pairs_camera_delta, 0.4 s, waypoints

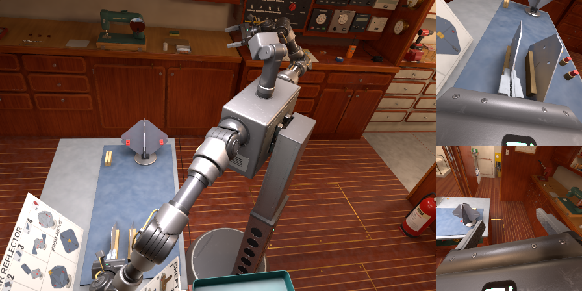R 54 -576 1617, -97 17 16, -7 -87 48, 110. L -414 423 1184, -20 -23 95, 98 -2 21, 1. Base. Camera 2018, 13 -75 -64

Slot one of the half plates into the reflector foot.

R: position x=+0 y=+0 z=+0 | L: position x=+6 y=-51 z=-37 rotation rx=+0.5 ry=+0.7 rz=-0.7 grip=-1 | base forward=+0 left=+0 turn_left=+0.0
